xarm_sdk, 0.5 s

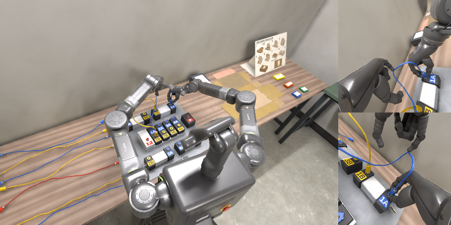R 637 -170 895, -2 21 -98, 87 48 8, 8, tips 14 34 124, 23 57 125, 6 56 125, -11 43 56, -22 42 51. L 661 -88 1000, 15 -12 -98, -79 58 -19, 44, tips 15 -7 120, 15 -87 121, 6 -44 74, -10 -40 66, -21 -39 60. Base. Camera -171 291 1863, 56 -32 -76, -39 -92 10
right.set_servo_cartesian([636.7, -170.2, 894.5, 175.1, -11.3, 119.9])
right.set_gripper_position(69)
right.move_thumb(14.4, 33.8, 123.6)
right.move_index(23.0, 57.3, 125.4)
right.move_middle(5.6, 55.7, 125.0)
right.move_ring(-10.5, 43.0, 55.8)
right.move_little(-22.1, 41.9, 50.9)
left.set_servo_cartesian([660.7, -88.2, 1000.4, -168.9, -0.1, -126.2])
left.set_gripper_position(390)
left.move_thumb(15.0, -6.6, 120.0)
left.move_index(15.2, -87.5, 121.0)
left.move_middle(6.4, -43.7, 74.0)
left.move_ring(-9.8, -40.1, 66.1)
left.move_little(-21.4, -38.6, 59.7)
base.move(0.0, 0.0, 0.0)

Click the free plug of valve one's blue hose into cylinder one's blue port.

right.set_servo_cartesian([637.1, -170.1, 895.9, 175.1, -11.2, 119.9])
right.set_gripper_position(0)
right.move_thumb(14.6, 39.2, 122.3)
right.move_index(22.5, 53.3, 124.4)
right.move_middle(5.6, 53.3, 124.1)
right.move_ring(-10.8, 43.4, 55.5)
right.move_little(-21.6, 41.9, 50.9)
left.set_servo_cartesian([660.5, -87.8, 1019.3, -168.8, -0.1, -126.3])
left.set_gripper_position(389)
left.move_thumb(15.2, -6.5, 119.9)
left.move_index(15.3, -87.4, 121.1)
left.move_middle(5.7, -43.8, 74.0)
left.move_ring(-9.9, -40.1, 65.9)
left.move_little(-21.2, -38.6, 59.8)
base.move(0.1, 0.2, 0.0)
